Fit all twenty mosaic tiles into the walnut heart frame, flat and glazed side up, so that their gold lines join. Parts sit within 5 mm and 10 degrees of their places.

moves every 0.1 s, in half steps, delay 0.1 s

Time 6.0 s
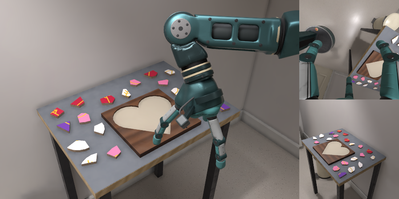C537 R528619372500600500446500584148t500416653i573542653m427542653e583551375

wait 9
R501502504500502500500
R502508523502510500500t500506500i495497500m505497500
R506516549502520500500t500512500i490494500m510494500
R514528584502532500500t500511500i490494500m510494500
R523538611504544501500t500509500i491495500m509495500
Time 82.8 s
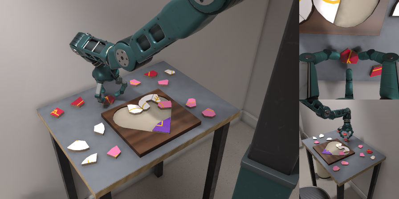C537 R462675487500600500401500485051t500466639i529517638m470517639e491602441

hold
hold
R500512500
R502524500
R501526502
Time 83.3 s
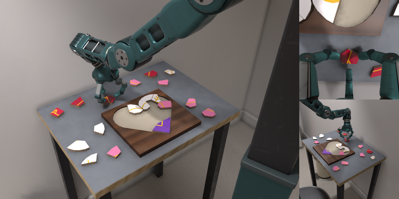C537 R462677487500600500401500485051t500466639i529517638m470517639e490601442

R500522502
R498512500
hold
R500500500
Rt500503498i498499498m503499498
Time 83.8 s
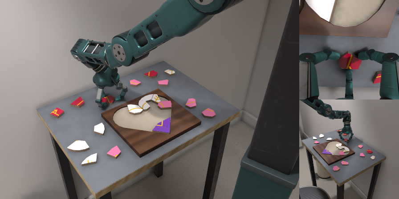C537 R461681487500600500401500485051t500466639i529517638m470517639e489599443

Rt500505498i496498498m504497498
hold
Ri497498500m503498499
Rt500498501i499499499m499500500
Rt500500501i496498497m503498498
Rt500503499i493496496m506496497
Rt500505498i492495496m508496496
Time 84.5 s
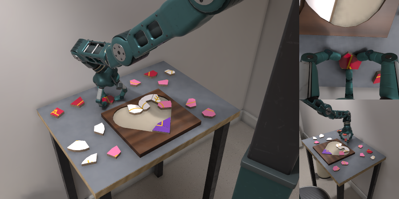C537 R462681487500600500401500485045t500469638i525515636m473516637e489599443

Rt500505497i490494496m510495495
Rt500507496
hold
hold
R500478500
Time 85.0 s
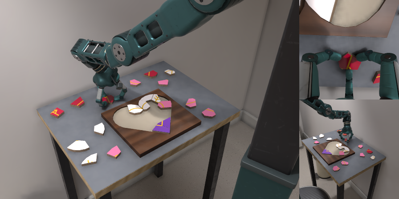C537 R462681487500600500401500485043t500470637i525514636m474515637e489599443

R500458500500498500500i490494495
R503462497500496500500
R508474492500492500500
R517480484500482500500
R527482474500470500500
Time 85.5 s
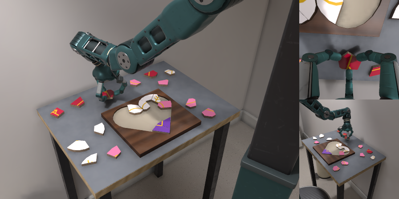C537 R463673486500600500402500480043t500470637i525514637m473515637e495607437

R538488462500458500500
R549494453500452500500
R559498445500448500500
R565500438500444500500
R573500430500442500500
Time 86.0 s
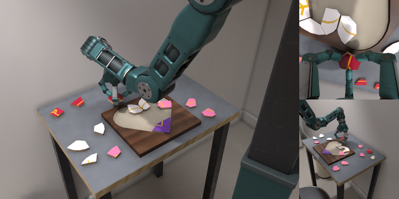C537 R476671474500600500420500440042t500471637i524514636m473516637e514622419

R581500424500444500500t500505498
R584498420500452500500
R582500420500462500500
R568508437500476500500
R547514454500486500500i490495494
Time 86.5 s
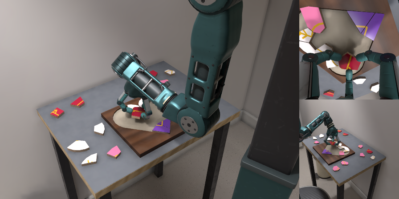C537 R498671453500600500454500411042t500471637i524514636m473516637e542627395

R525516475
R511514490500498500500i490496494
R503508497i490496494
Rt500504498i490496494
R500500500i489496494
